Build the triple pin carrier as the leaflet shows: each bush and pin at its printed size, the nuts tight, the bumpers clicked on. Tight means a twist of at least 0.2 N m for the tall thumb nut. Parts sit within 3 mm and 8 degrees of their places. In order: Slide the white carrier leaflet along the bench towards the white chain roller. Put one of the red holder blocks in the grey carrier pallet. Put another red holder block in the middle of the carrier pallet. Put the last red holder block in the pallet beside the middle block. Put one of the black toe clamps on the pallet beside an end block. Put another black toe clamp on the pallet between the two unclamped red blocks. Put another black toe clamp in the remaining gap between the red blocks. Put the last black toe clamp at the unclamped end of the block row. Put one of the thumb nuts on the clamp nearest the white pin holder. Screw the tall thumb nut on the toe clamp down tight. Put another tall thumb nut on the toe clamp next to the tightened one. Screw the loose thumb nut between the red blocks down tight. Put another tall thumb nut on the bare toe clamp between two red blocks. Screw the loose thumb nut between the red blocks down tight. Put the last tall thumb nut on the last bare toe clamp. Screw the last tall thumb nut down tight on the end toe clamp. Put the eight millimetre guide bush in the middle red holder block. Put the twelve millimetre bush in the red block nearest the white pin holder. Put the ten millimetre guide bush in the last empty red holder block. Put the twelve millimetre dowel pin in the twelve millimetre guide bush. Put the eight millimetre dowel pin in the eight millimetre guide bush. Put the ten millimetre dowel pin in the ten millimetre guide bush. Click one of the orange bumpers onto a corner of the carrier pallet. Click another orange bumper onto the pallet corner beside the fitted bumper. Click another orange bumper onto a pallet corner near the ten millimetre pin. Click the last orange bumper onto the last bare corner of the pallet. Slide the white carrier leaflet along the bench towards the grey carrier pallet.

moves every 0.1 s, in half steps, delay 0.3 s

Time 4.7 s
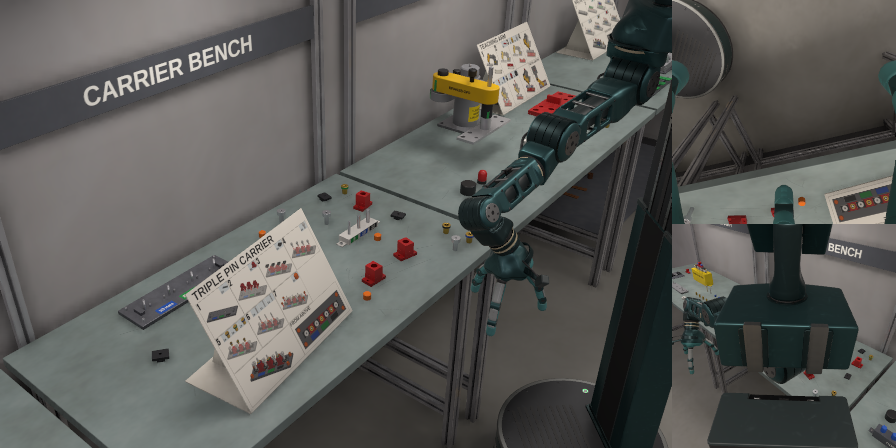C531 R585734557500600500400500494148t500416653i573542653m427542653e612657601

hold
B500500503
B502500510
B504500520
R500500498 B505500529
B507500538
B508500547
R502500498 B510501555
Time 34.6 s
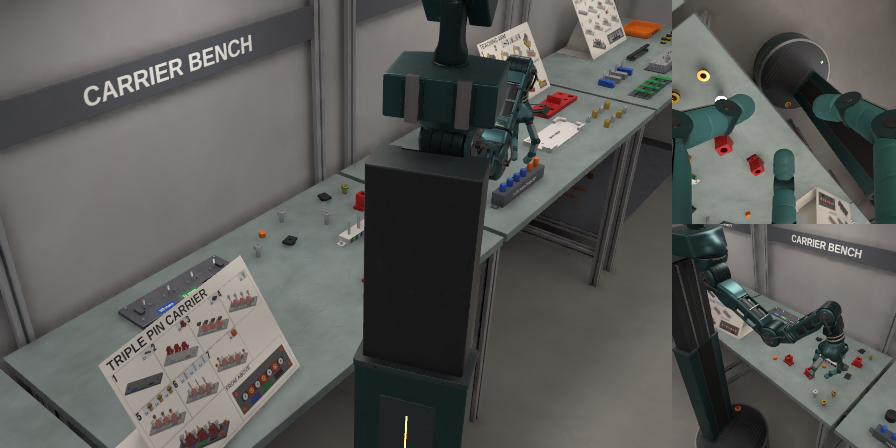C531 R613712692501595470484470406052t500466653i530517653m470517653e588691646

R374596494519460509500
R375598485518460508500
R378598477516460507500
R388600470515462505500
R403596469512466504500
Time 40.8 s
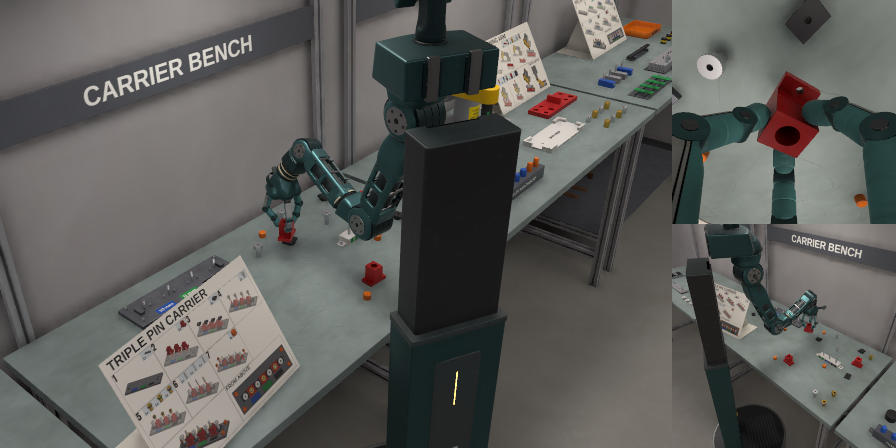C531 R454760683500600500599500484030t500479652i522513652m479512652e514727637

Ri481493491m519494491 B522503568
Rt500509496i481493491m520494491 B520503562
Ri480493491m520493491 B518502556
Ri480493491m520494491 B516502549
Ri481493491m519494491 B514502544
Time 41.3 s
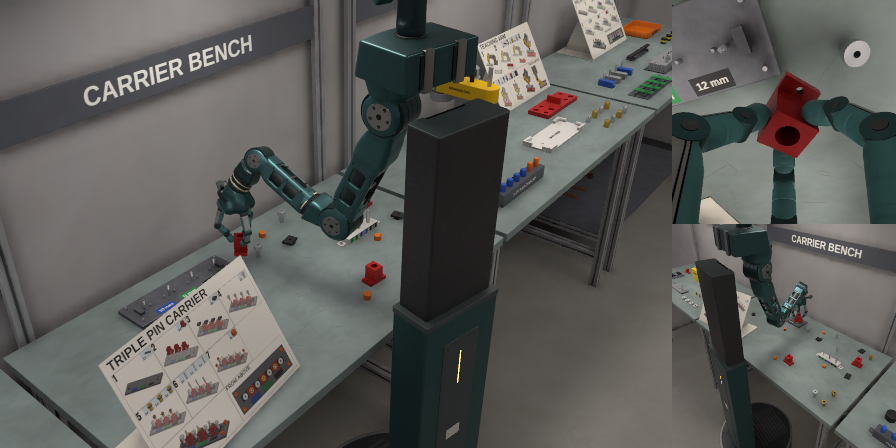C531 R428760666500600500600500510030t500479652i522513652m479512652e500727637

Ri481494491m519494491 B512502537
R501498501i481493491m520494491 B510502529
Ri480493491m520494491 B507502521
Ri481494491m520494491 B504502514
R503500500i481494492m520494492
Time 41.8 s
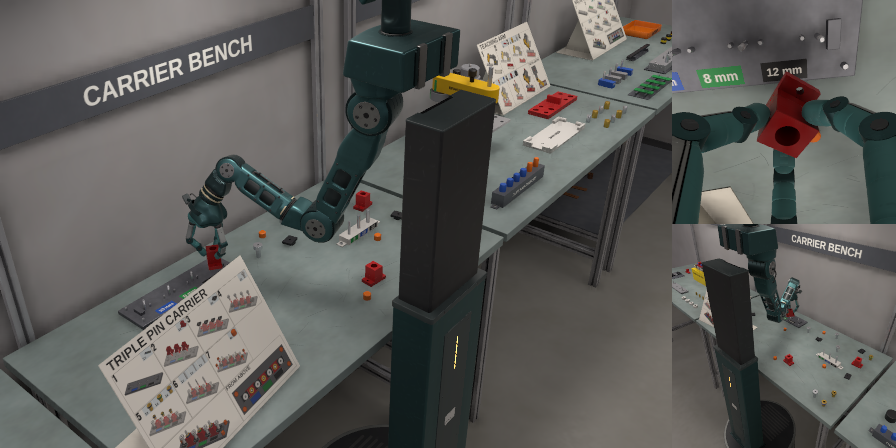C531 R413760652500600500596500527030t500479652i522512652m479512652e488727635

R503498500i481494491m520494491
Ri480494491m520494491
Ri480494491m520494491
Ri480494491m520494491
Ri480494491m520494491
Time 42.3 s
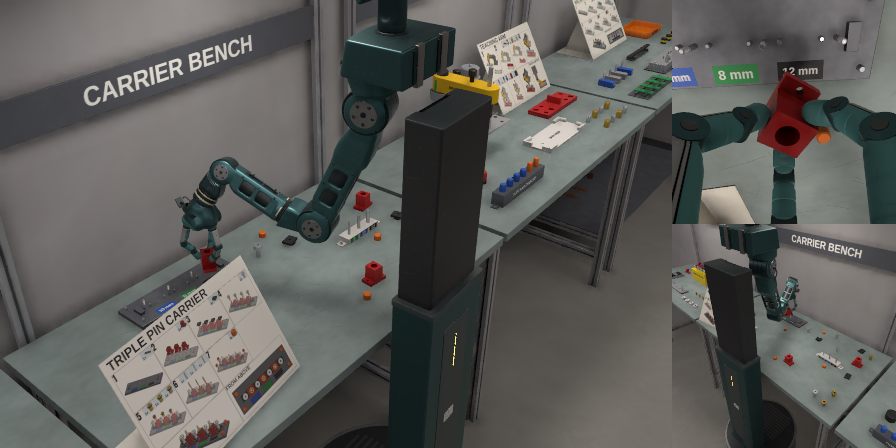C531 R411760649500600500595500530030t500479652i522513652m479512652e486727634

R500500500i480494491m520494491
Rt500508497i480494491m520494491
Ri480494491m520494491
Ri480494491m520494491
Ri480494491m520494491 B500500500
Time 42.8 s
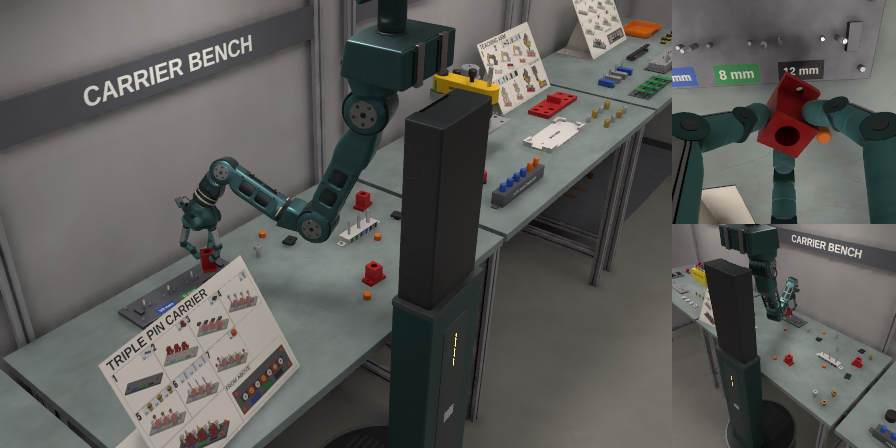C531 R411760649500600500595500530030t500479652i522512652m479512652e486727634

R496500498500490500500i480494491m520494491
R490500495500476497500i480494491m520494491
R479500491500450497500i480494491m520494491
R470500486500426497500i480494491m520495491
R466500484501410502500i480494491m520495491
R463500484504404507500i480494491m520495491
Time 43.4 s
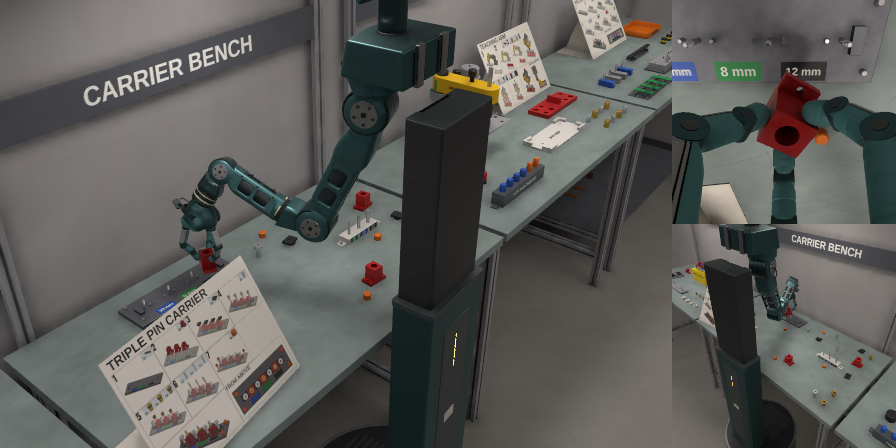C531 R410760648501600500592499538030t500479652i522512652m479512652e484726635

R461500486510402512500i480494491m520495491
R463498487518402518500i480494491m520495491
R463498490526404525500i480494492m520495492
R459498493532408528500i480494492m520495492
R456500495536410527500i480495491m520495491
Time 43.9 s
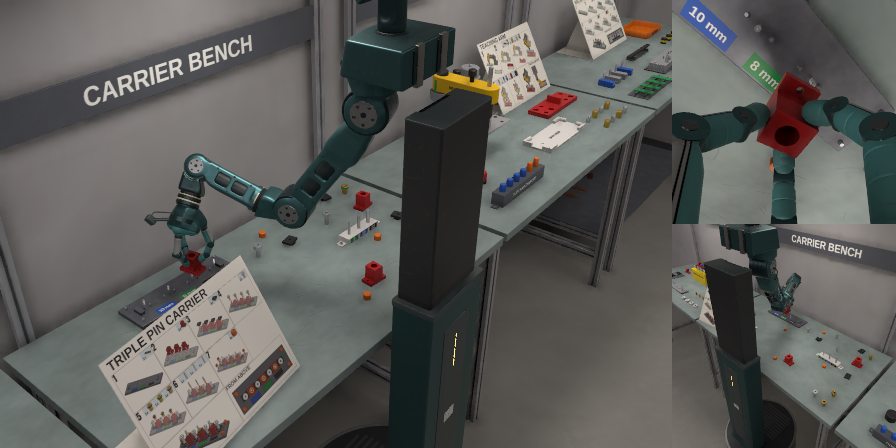C531 R401761645495600505534497594030t500479652i522512652m479512652e470718639

R455500499538410526500i479494491m521494491
R457500499538410523500t500508497i479494491m521495491
R463502497540410519500i480494491m521495491
R472504498540410510500i480494491m520495491
R479504497540408500500i480494491m520495491
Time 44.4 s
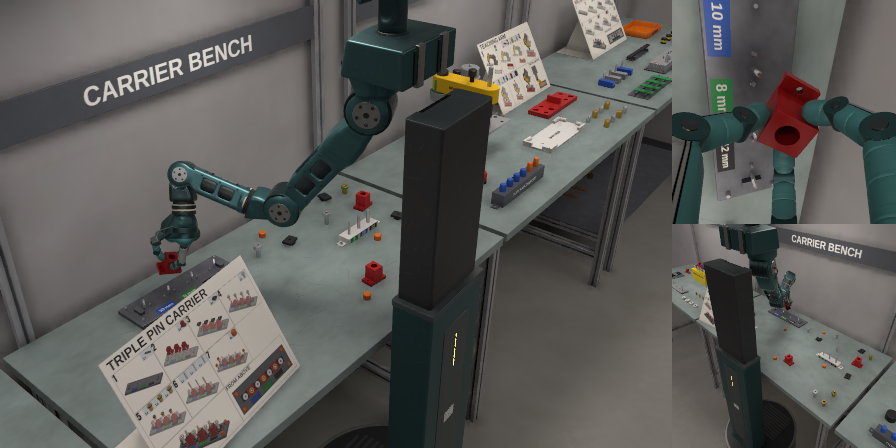C531 R388761643461591516453466582031t500479652i522513652m479512652e465716635

R489500496538408492500i479494491m521495491
R495496494537408484500i480494491m521495491
R505496493535408476500i480495491m520495491
R511494491531408468500i480495491m520495491
R512494490530410464500i480495491m520495491
